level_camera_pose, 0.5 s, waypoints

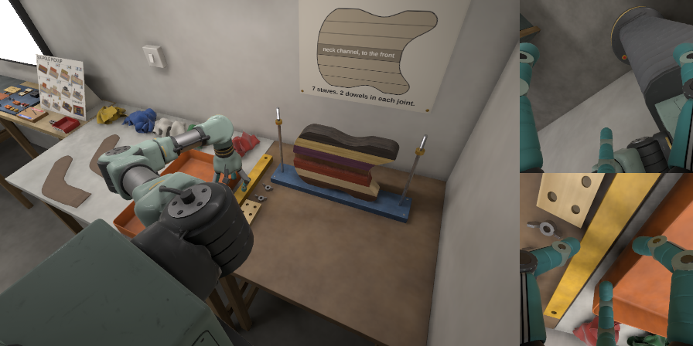R -169 709 670, 0 100 0, -89 0 45, 65, tips 0 -40 146, 35 20 147, -35 20 147. L -574 255 75, 0 100 0, 60 0 80, 142, tips 0 82 147, 71 -41 147, -71 -41 147. Base. Camera 787, -8 70 71, 99 11 0
R458677418500600500411500545065t500500500i500500500m500500500 L356564269500600500560500580142t500500500i500500500m500500500 B500500500

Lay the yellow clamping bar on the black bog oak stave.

R459690418500600500411500546065i501500500m500501500 L357564269
